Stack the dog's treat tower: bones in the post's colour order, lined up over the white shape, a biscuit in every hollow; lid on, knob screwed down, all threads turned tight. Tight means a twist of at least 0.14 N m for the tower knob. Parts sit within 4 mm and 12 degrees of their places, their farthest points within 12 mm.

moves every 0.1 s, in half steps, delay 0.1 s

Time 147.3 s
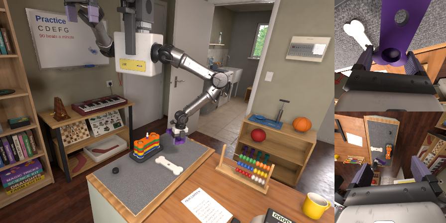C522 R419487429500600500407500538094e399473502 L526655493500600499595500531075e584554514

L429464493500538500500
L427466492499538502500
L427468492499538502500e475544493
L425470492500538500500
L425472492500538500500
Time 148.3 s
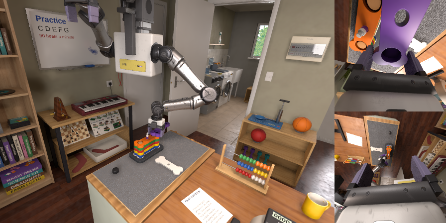C522 R419487429500600500407500538094e399473502 L485641489500600500591500458075e564579504

L417496492500538500500
L415502491500532500500
L413508491500524500500e419550480
L433514494500514500500
L459516497
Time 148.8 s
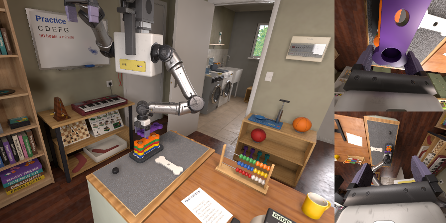C522 R419487429500600500407500538094e399473502 L465641487500600500578500437075e548590499

L484510498
L494504498
hold
hold
L502514501
L501528502
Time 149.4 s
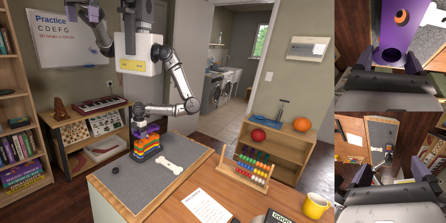C522 R419487429500600500407500538094e399473502 L461643487499600500577500436075e542593498

L501530502
L499526502
L502522501
L500522500
L500528500
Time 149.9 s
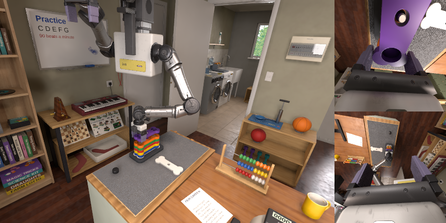C522 R419487429500600500407500538094e399473502 L462650487500600500577500436075e542594500

L500532500
L500526500
L500518500
L500508500
hold
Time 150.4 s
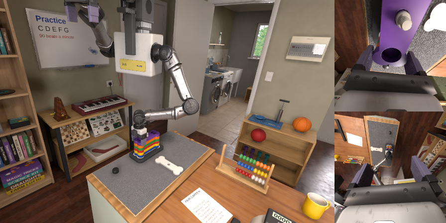C522 R419487429500600500407500538094e399473502 L462657487500600500577500436075e541595501

hold
L500502500500500500510
hold
hold
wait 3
L500496500
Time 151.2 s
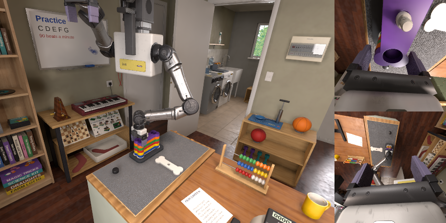C522 R419487429500600500407500538094e399473502 L462657487500600500577500436085e541595501

L502478501
L507458504500500500460e513492499
L525440515500500500460e534482503
L547434532500500500460e556468507
L567434543498502501500e575454514
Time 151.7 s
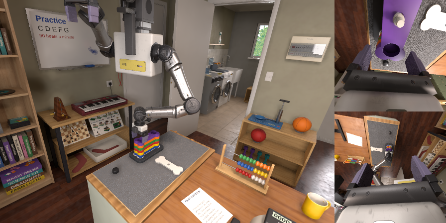C522 R419487429500600500407500538094e399473502 L464650489499600500577500436085e544593501

L575442550495502505460e585444522
L584464556495500505465
L590488558495500505500
L593508561494500507500
L593522561492502506500
